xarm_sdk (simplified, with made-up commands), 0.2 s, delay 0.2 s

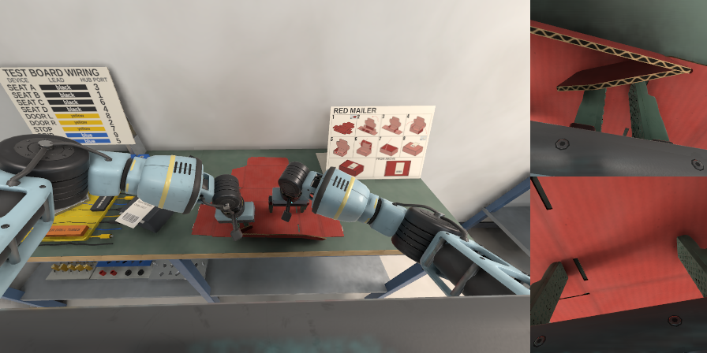R 503 -91 16, 19 0 -98, 2 100 0, 104. L 435 69 20, 12 -10 -99, 5 99 -10, 22. Base. Head -1 45. Camera 101 -2 589, 71 -2 -71, -2 -100 0
right.set_servo_cartesian([502.8, -90.6, 16.2, 179.9, 11.2, 178.7])
right.set_gripper_position(803)
left.set_servo_cartesian([435.3, 68.6, 20.2, -174.3, 7.0, 177.8])
left.set_gripper_position(168)
base.move(0.0, 0.0, 0.0)
head.move(-1.3, 44.9)

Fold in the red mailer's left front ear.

right.set_servo_cartesian([500.0, -92.7, 0.3, 179.3, 10.4, 179.2])
right.set_gripper_position(804)
left.set_servo_cartesian([489.9, 134.5, 56.9, -173.9, 3.7, 177.6])
left.set_gripper_position(344)
base.move(0.0, 0.1, 0.0)
head.move(-1.4, 44.9)
